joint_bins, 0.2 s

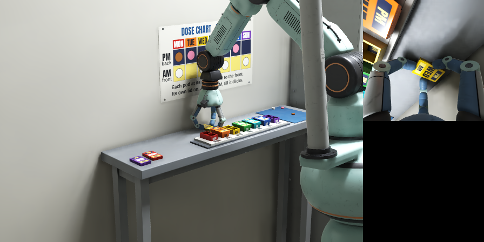R joints -3 39 96 0 37 -2, 516 28 855, 1 0 -100, 100 8 1, 38, tips 0 -24 133, 25 14 134, -25 14 133. Torso joints 280. Base. Camera -861 1261 1416, 75 -60 -28, -63 -78 -2

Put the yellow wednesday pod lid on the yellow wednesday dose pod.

128 128 128 128 128 128 42 128 126 127 124 125 126 132 126 126 128 128 128 128
